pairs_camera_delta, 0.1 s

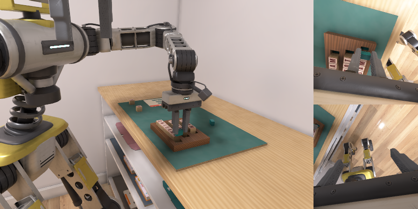R -110 -117 340, -2 94 33, -26 32 -91, 110. L 73 75 655, -2 94 33, -91 12 -40, 23. Base. Camera 365, 2 -94 -33

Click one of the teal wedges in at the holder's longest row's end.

L: position x=+0 y=+3 z=+2 rotation rx=-0.6 ry=-0.6 rz=+1.1 grip=-23
